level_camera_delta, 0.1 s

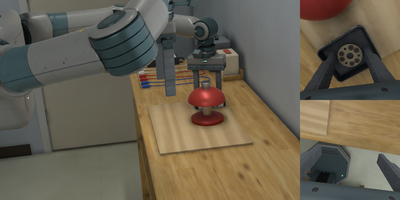R 7 402 1211, 0 100 0, 14 0 -99, 128. L 158 637 1687, 0 100 0, -95 0 31, 63. Camera 1423, -3 35 94, 100 8 0

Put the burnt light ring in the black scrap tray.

R500500500 L500496500
